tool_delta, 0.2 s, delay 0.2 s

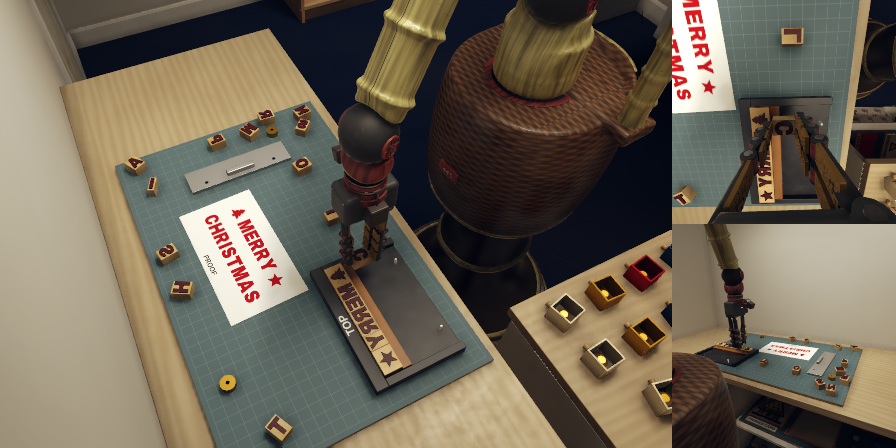R 44 796 537, 0 100 0, 88 0 47, 33. Base. Camera 887, 0 80 60, 100 0 0

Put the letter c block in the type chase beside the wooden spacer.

R506511511500500502495
